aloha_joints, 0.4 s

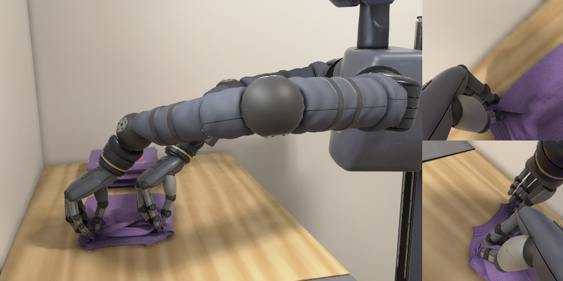R joints 83 -10 -92 71 54 -58 64, 527 255 834, -4 17 -99, 86 50 5, 0, tips 18 38 125, 23 52 126, 8 50 127, -12 47 122, -28 49 109. L joints 99 47 -112 87 64 -54 62, 662 287 833, 0 0 -100, -99 -17 0, 1, tips 15 -36 125, 22 -52 126, 2 -52 126, -12 -47 122, -28 -49 109. Torso joints 573. Base. Camera 349 1184 1226, 7 -97 -23, -100 -7 -2
[1.730, 0.819, -1.949, 1.516, 1.118, -0.936, 1.090, 0.01, 0.015, -0.036, 0.125, 0.022, -0.052, 0.126, 0.002, -0.052, 0.126, -0.012, -0.047, 0.122, -0.028, -0.049, 0.109, 1.450, -0.180, -1.599, 1.245, 0.940, -1.010, 1.115, 0.00, 0.018, 0.038, 0.125, 0.023, 0.052, 0.126, 0.008, 0.050, 0.127, -0.012, 0.047, 0.122, -0.028, 0.049, 0.109, 0.573, 0.000, 0.000, 0.000]

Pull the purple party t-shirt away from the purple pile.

[1.721, 0.823, -1.949, 1.512, 1.114, -0.927, 1.086, 0.00, 0.019, -0.072, 0.108, 0.018, -0.030, 0.116, 0.004, -0.042, 0.121, -0.012, -0.047, 0.121, -0.028, -0.049, 0.109, 1.442, -0.187, -1.603, 1.236, 0.934, -1.005, 1.118, 0.00, 0.019, 0.072, 0.108, 0.019, 0.033, 0.117, 0.005, 0.038, 0.120, -0.012, 0.048, 0.122, -0.028, 0.049, 0.109, 0.573, 0.000, 0.000, 0.000]
